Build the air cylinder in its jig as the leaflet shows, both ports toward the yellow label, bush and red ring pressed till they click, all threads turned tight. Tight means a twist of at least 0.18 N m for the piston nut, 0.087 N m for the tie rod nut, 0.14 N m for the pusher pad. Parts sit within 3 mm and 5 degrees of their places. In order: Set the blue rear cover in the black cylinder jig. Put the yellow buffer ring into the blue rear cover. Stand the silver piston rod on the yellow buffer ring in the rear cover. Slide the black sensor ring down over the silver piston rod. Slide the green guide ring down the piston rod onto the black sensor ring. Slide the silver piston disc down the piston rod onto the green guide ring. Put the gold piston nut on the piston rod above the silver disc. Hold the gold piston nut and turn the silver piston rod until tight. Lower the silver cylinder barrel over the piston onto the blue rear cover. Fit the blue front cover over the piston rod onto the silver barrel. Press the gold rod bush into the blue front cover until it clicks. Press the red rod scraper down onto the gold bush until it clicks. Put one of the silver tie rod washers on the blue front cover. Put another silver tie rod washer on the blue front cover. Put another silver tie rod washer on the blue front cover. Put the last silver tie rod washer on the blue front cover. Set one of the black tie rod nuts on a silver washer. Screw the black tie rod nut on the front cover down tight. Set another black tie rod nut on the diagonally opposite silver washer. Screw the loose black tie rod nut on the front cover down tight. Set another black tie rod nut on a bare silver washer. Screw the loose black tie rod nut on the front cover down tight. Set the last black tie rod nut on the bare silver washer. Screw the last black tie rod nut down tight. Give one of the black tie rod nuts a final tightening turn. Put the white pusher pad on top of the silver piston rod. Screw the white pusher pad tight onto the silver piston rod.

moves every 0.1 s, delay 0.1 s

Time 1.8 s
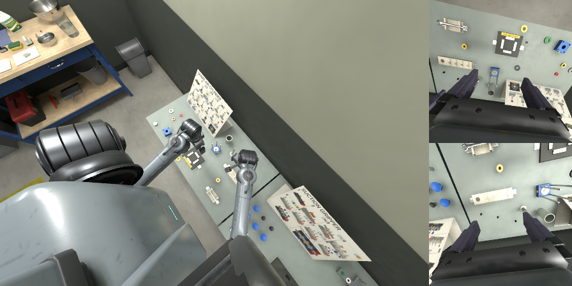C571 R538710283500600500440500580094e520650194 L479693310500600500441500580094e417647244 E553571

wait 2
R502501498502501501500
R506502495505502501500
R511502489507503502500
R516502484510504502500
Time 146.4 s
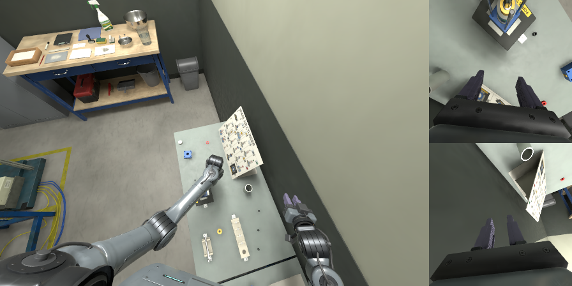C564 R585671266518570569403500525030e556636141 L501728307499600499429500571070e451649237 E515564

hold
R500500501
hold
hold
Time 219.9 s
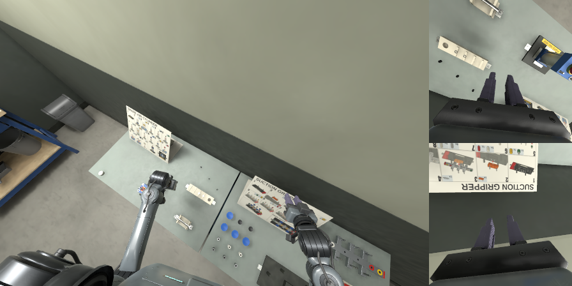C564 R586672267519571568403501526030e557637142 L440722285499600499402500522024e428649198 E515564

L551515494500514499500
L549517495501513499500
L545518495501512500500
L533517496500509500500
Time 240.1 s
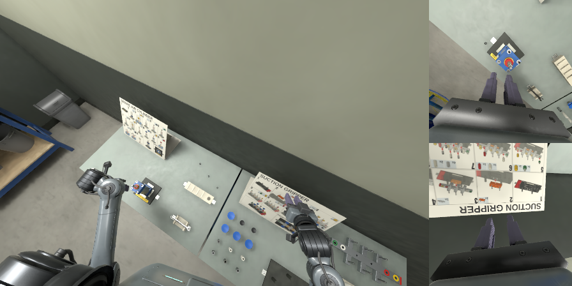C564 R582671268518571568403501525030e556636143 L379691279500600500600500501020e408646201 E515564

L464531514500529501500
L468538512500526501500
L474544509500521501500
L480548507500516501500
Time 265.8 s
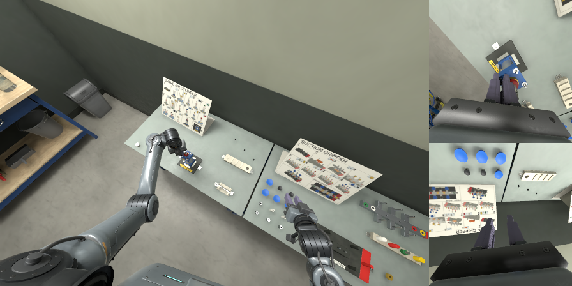C563 R586671266518571568403501526030e558637140 L449708332500600500597500526009e433646254 E515564

hold
L500500500500496500500
L497500501500475500500
L495500500500453500500
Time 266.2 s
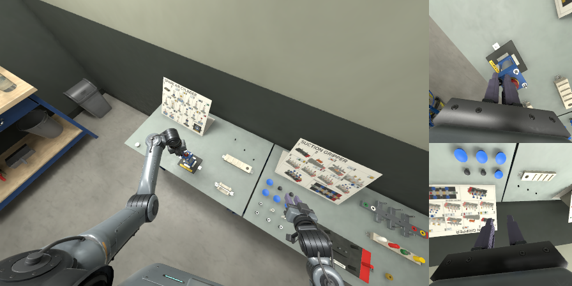C563 R586671266518571568403501526030e558637140 L448708332500600500596500528013e433646254 E515564

L495500497500443500500
L496500496500441500500
L497500495500442501500
L498500494500442501500
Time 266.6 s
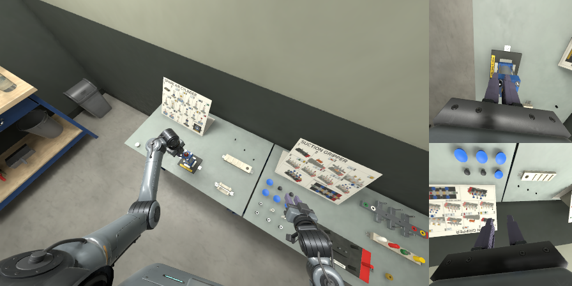C563 R586671266518571568403501526030e558637140 L446708331501600499546500589013e435648247 E515564

L500500494501442500500
L502500494501442500500
L504500494500442500500
L504500496500442500500
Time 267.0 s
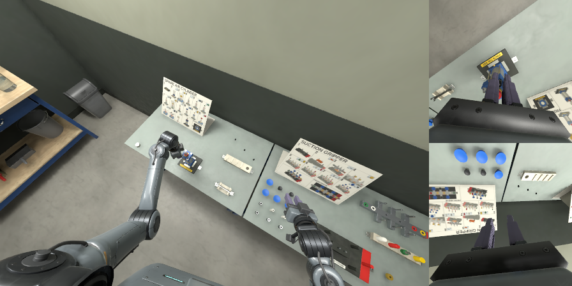C563 R586671266518571568403501526030e558637140 L446708328500600500460500591013e436650240 E515564

L504500497500442500500
L505500498500441500500
L506500500500441500500
L505500502500446500495
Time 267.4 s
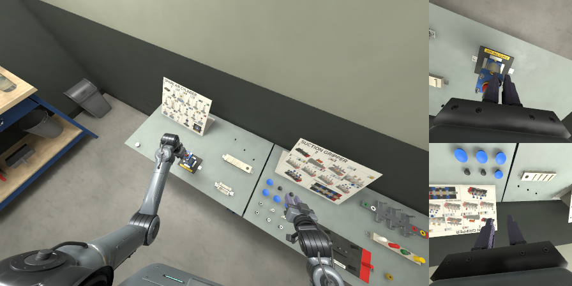C563 R586671266518571568403501526030e558637140 L448708327500600500403500525013e435651237 E515564

L502500502499467500500
L500500501499489500500
hold
L500500500
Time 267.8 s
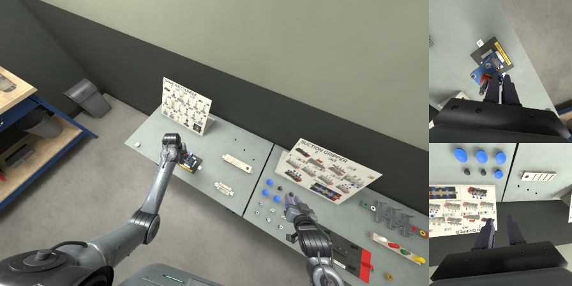C563 R586671266518571568403501526030e558637140 L450708327500600500404500474010e435650238 E515564

hold
L499500500500504500497
L497500500500525500500
L496500500501547500500
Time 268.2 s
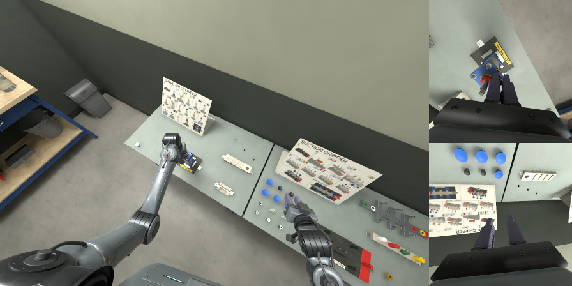C563 R586671266518571568403501526030e558637140 L450708327500600500403500476009e435650238 E515564

L495500501501557500500
L495500502500559501500
L496500503500559501500
L496500504500559500500
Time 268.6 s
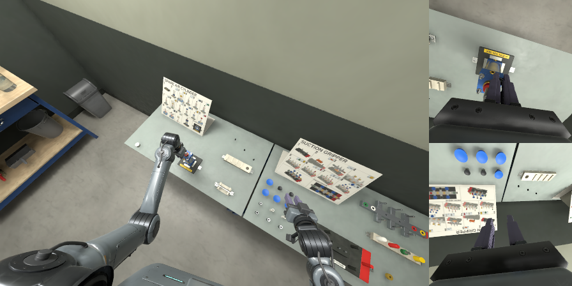C563 R586671266518571568403501526030e558637140 L448708328500600500415500553009e435650238 E515564

L497500504500558500500
L498500505500558500500
L499500505500559500500
L500500505500559500500
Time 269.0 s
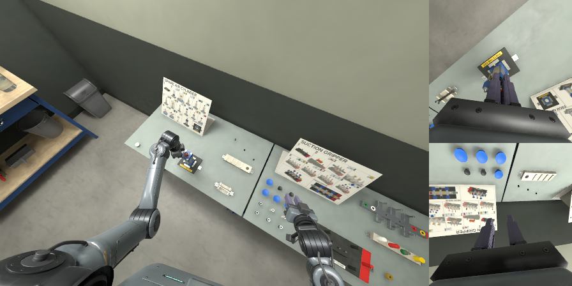C563 R586671266518571568403501526030e558637140 L447708329500600500488500599009e436650242 E515564

L501500505500559500500
L502500504501559500500
L503500503501558500500
L503500503500554500504
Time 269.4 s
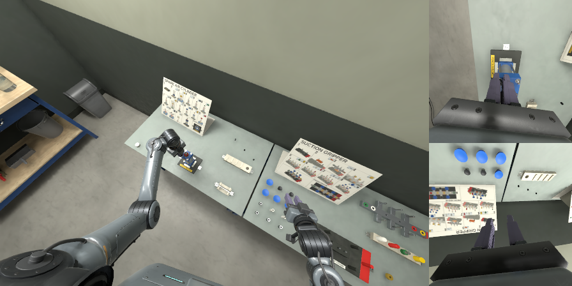C563 R586671266518571568403501526030e558637140 L447708331500600500571500571009e435647249 E515564

L502500502500534500500
L500500501500512500500
hold
hold
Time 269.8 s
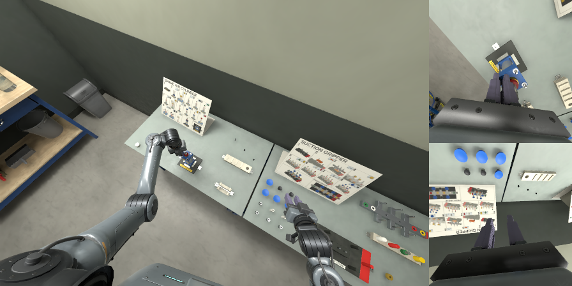C563 R586671266518571568403501526030e558637140 L448708332500600500597500526012e433646254 E515564

hold
L500500500500495500500
L498500500500475500500
L495500499500453500500
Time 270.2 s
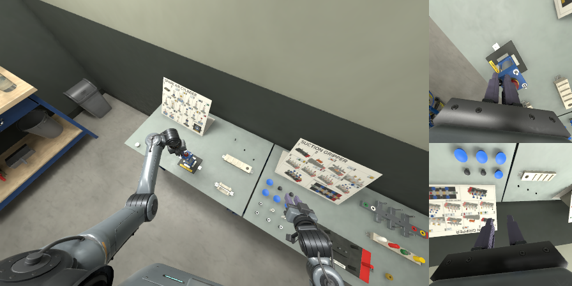C563 R586671266518571568403501526030e558637140 L448708332500600500596500528013e433646254 E515564

L495501497500443500500
L496500496500441500500
L498500495500441500500
L499500494500442501500
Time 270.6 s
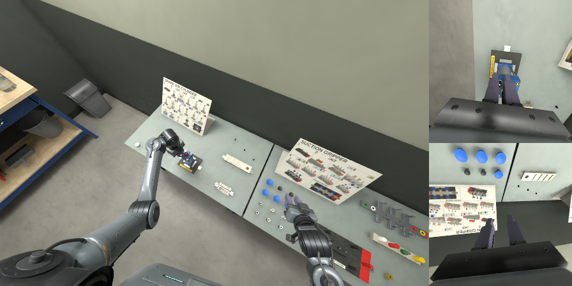C563 R586671266518571568403501526030e558637140 L446708331501600500546500589013e435648247 E515564

L500500494500442501500
L501500494500442500500
L503500494500442500500
L504500495500442500500
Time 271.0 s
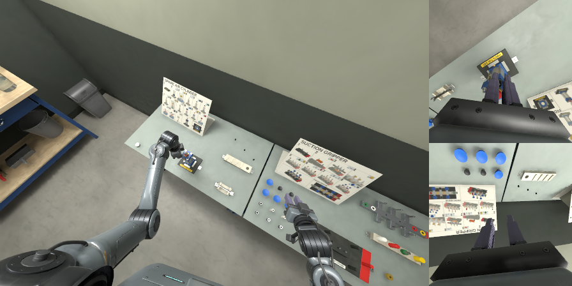C563 R586671266518571568403501526030e558637140 L446708328500600500460500591013e436650240 E515564

L505501497500442500500
L505500498500442501500
L505500500500442501500
L505500502500446500495
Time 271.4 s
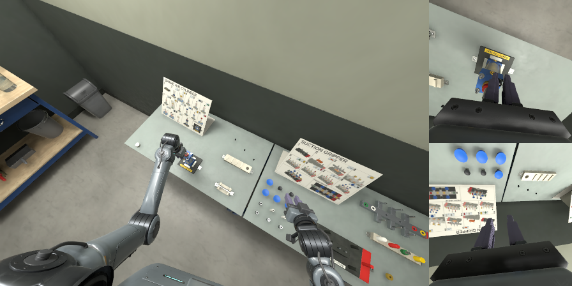C563 R586671266518571568403501526030e558637140 L448708327500600500403500526013e435651237 E515564

L503500503500466500500
hold
hold
hold
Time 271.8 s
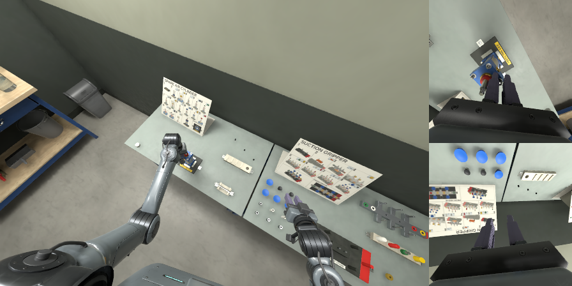C563 R586671266518571568403501526030e558637140 L450708328500600500404500474012e435650239 E515564

L500500500500500500500
L499500500500504500500
L498500500500525500497
L496500500500547500505
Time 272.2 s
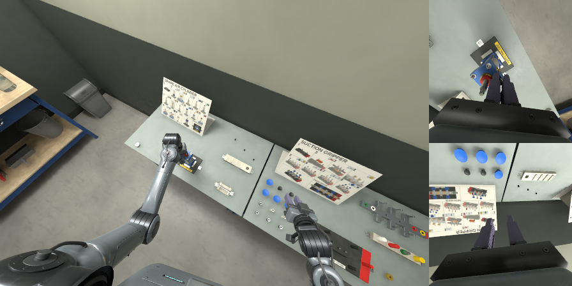C563 R586671266518571568403501526030e558637140 L450708328500600500403500476009e435650239 E515564

L495500501500557500500
L495500501501558500500
L495500502501558500500
L496500503500559500500
